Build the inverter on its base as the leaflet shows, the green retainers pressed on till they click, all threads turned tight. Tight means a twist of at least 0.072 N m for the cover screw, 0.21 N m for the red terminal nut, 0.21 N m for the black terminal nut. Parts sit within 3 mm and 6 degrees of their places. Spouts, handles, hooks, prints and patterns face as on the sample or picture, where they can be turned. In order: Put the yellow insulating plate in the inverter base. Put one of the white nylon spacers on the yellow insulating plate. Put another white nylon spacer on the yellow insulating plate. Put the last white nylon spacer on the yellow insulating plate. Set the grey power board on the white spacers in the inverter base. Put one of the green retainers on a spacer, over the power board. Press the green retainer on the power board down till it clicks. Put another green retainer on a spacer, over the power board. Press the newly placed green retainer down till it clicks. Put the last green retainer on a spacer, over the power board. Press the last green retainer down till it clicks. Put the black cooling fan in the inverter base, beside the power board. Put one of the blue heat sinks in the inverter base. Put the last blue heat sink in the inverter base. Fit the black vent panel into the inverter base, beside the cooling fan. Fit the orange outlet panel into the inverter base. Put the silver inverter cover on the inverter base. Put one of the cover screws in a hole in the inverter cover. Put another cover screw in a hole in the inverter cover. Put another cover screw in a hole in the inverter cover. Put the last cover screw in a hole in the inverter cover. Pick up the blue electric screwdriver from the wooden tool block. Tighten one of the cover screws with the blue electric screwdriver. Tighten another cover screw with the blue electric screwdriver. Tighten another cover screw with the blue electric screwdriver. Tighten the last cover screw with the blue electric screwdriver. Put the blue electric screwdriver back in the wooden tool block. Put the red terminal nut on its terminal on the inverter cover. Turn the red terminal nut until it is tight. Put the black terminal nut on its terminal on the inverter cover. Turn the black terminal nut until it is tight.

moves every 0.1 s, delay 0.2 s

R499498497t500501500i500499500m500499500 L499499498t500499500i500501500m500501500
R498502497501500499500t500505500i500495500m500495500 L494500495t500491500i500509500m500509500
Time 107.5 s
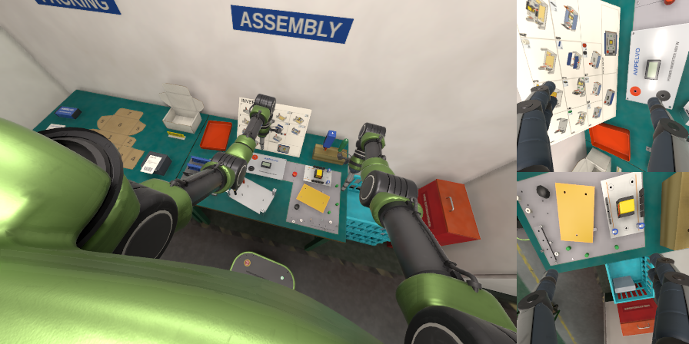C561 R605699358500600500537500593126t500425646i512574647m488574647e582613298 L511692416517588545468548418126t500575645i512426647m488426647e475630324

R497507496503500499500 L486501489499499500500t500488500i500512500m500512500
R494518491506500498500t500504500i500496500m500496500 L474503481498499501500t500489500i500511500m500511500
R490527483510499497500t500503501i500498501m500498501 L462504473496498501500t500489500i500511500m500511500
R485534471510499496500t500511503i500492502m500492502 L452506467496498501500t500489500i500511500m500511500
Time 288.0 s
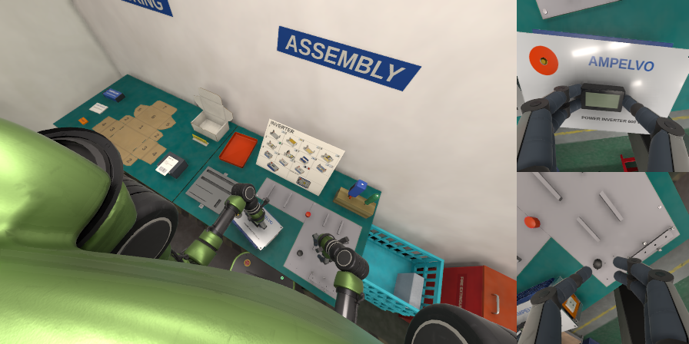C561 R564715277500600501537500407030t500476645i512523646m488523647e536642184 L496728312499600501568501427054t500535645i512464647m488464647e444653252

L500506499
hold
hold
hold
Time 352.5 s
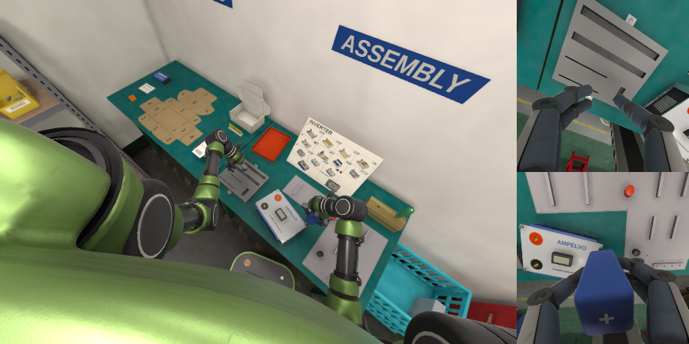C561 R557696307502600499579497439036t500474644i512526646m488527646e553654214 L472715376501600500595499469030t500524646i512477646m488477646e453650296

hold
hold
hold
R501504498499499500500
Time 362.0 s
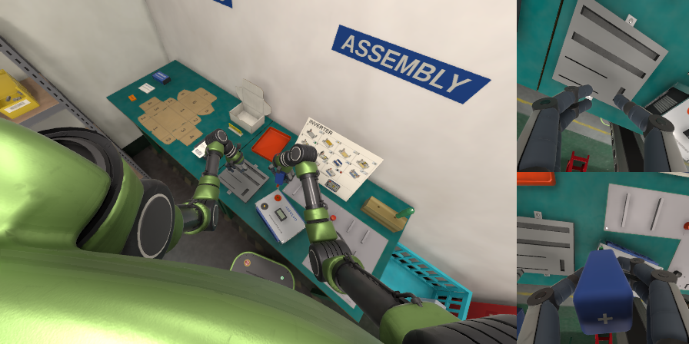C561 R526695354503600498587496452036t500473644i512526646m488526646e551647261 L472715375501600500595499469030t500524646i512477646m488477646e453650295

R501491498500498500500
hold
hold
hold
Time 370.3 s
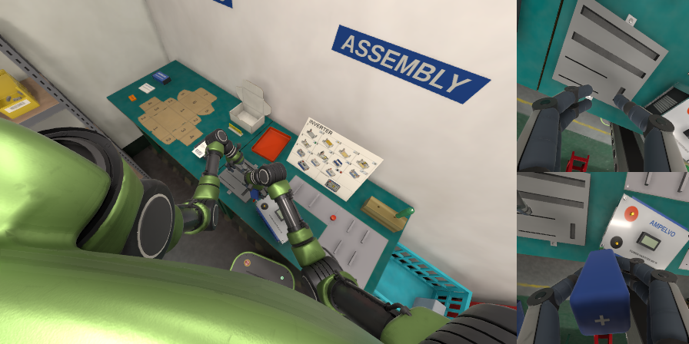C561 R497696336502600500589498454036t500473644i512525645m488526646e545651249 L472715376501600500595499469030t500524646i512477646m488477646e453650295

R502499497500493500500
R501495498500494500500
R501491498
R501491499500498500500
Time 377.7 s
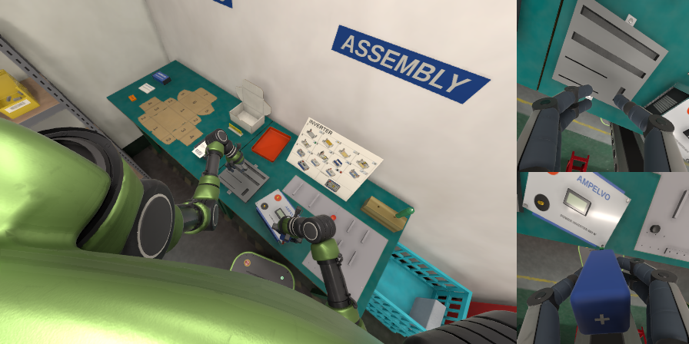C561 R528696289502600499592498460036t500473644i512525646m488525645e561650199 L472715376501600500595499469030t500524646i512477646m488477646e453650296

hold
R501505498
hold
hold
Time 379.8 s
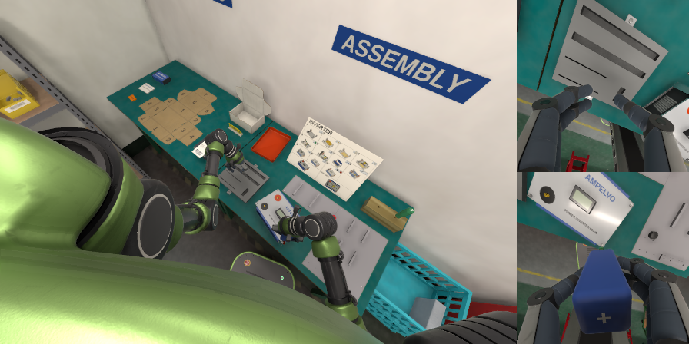C561 R528693289502600499596498472036t500473644i512526646m488526646e560651200 L472715376501600499595499469030t500524646i512477646m488477646e453650295

R530496509500503500500
R543497513500504500500
R553497517500505500500
R560497519500506500500
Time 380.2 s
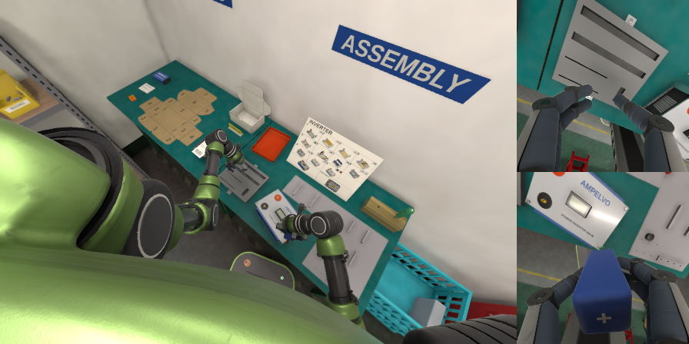C561 R533692290501600499595499470036t500473644i512526646m488526646e558651201 L472715376501600500595499469030t500524646i512477646m488477646e453650295

R564498520500506499500
R565498521501506499500
R566498521501506499500
R566498520500506499500
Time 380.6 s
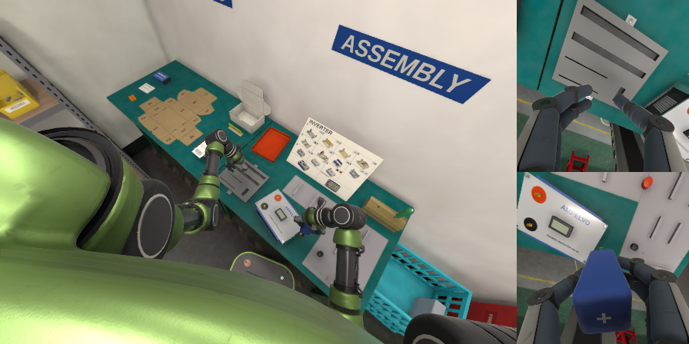C561 R552692297501600499593499464036t500473644i512526646m488526646e551653207 L472715376501600500595499469030t500524646i512477646m488477646e453650295

R566498520500506499500
R566498520500506499500
R565498521500506499500
R565498521500506500500
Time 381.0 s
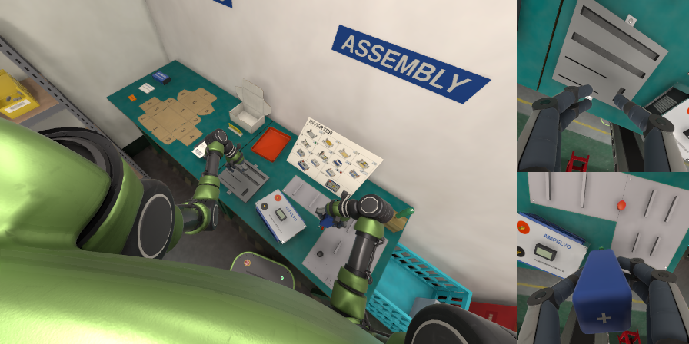C561 R574692303501600499591499458036t500473644i512526646m488526646e552654220 L472715375501600500595499469030t500524646i512477646m488477646e453650295

R565498521500506500500
R566498521500506499500
R566498521500506499500
R565498520501506499500
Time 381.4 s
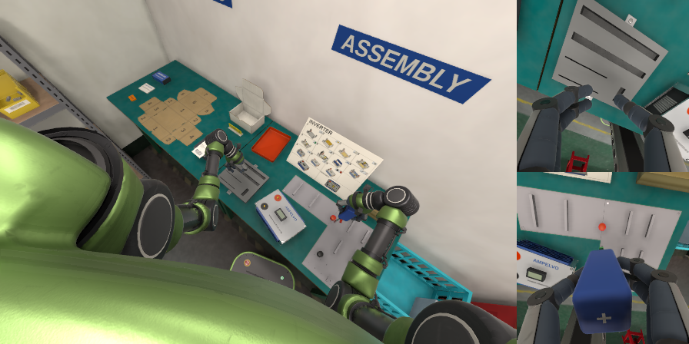C561 R595692311500600499587500452036t500473644i512526646m488526646e561654234 L472715375501600500595499469030t500524646i512477646m488477646e453650295

R565498520501507499500
R564498520501507499500
R564498521500506500500
R564500521500506500500
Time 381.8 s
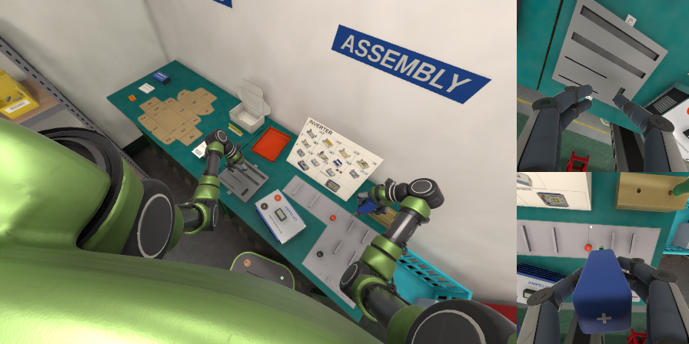C561 R617692318500600500584499445036t500473644i512526646m488526646e574650246 L472715375501600500595499469030t500524646i512477646m488477646e453650295

R563501520500506500500
R558502518501506499500
R550502515501505499500
R538502511
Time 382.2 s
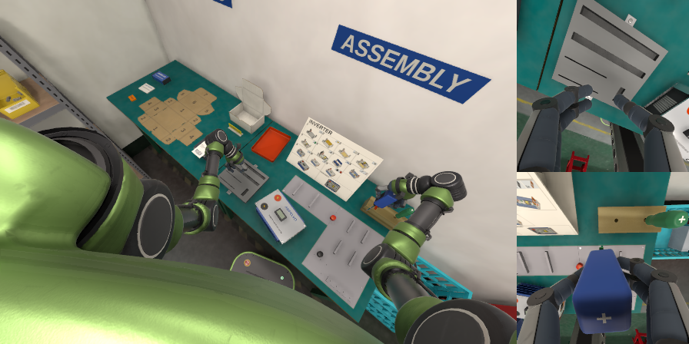C561 R639692325500600499580500439036t500473644i512526646m488526646e589642256 L472715375501600500595499469030t500524646i512477646m488477646e452650295

R527501508500502499500
R515500504
R506498502500501499500
hold
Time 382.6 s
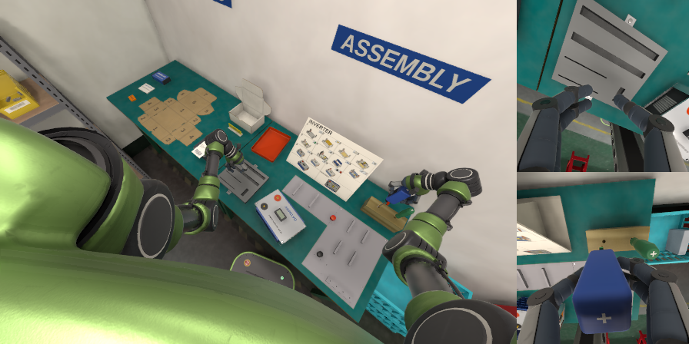C561 R654694329500600500577500436036t500473644i512526646m488526646e600633263 L472715375501600500595499469030t500524646i512477646m488477646e452650294

hold
R498498499
hold
hold
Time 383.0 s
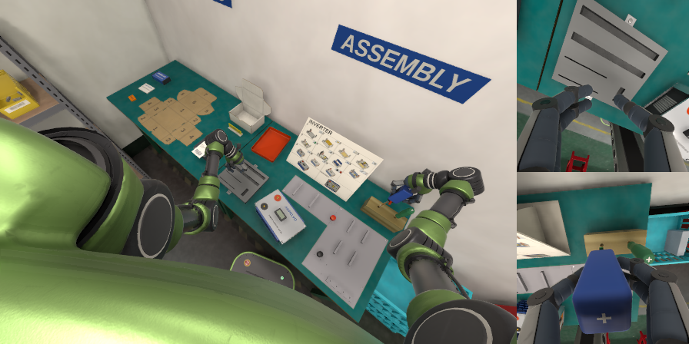C561 R656694330501600500576499435036t500473644i512526646m488526646e602632264 L472715375501600500595499469030t500524646i512477646m488477646e452650295

hold
R498497499
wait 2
R498498499
hold
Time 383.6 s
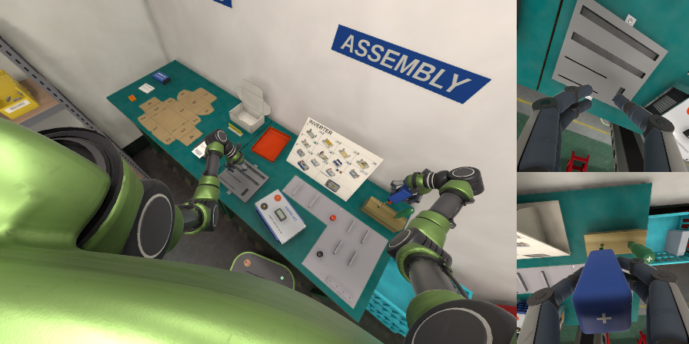C561 R655694330501600500576499435036t500473644i512526646m488526646e601632264 L472715375501600500595499469030t500524646i512477646m488477646e452650295

hold
R498502500501500499500
R498507500
R498511499
R498514499
R499519499
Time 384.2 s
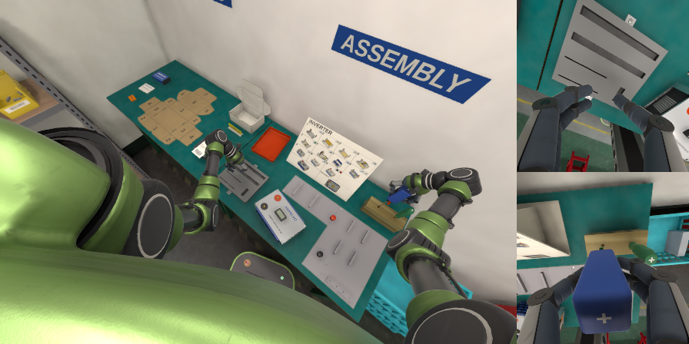C561 R655696330501600500576499435036t500473644i512526646m488526646e601633263 L472715375501600500595499469030t500524646i512477646m488477646e452650295

R499526499
R498532498
R499532499
R499523500
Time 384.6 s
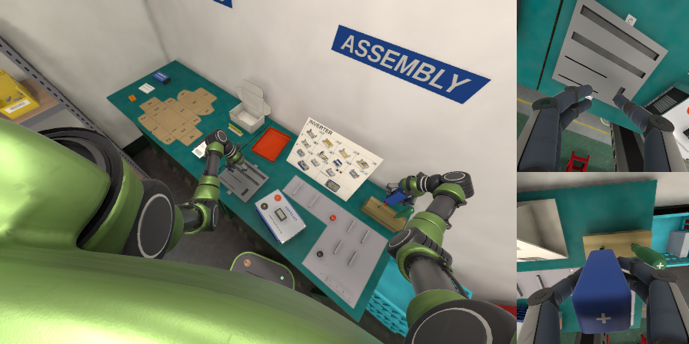C561 R655703330501600500576499435036t500473644i512526646m488526646e602632264 L472715375501600500595499469030t500524646i512477646m488477646e453650295

R499516499
R498508498
hold
hold
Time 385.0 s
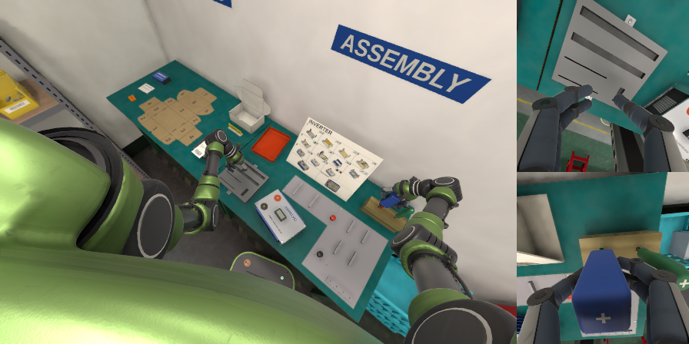C561 R655712330501600500576499435036t500473644i512526646m488526646e603630265 L472715375500600500595499469030t500524646i512477646m488477646e452650294

hold
hold
R499500500t500521493i500483495m500482495
Rt500507498i500494499m500494499
Rt500499500i500501500m500501500
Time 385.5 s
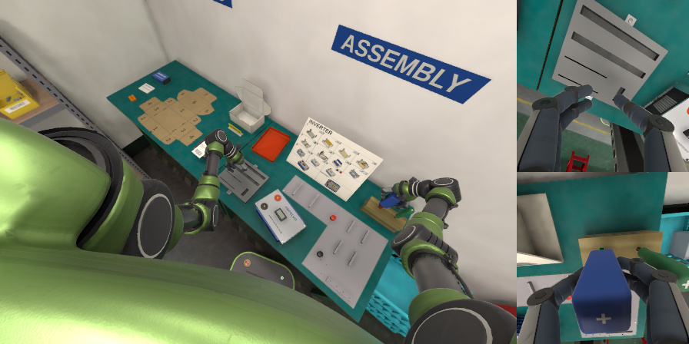C561 R655712330502600500576499435036t500473644i512526646m488526646e604630266 L472715375501600500595499469030t500524646i512477646m488477646e452650295

Rt500498500i500502500m500502500
Rt500497500i500503500m500503500
Rt500496500i500504500m500504500
R499499499t500488500i500513500m500513500
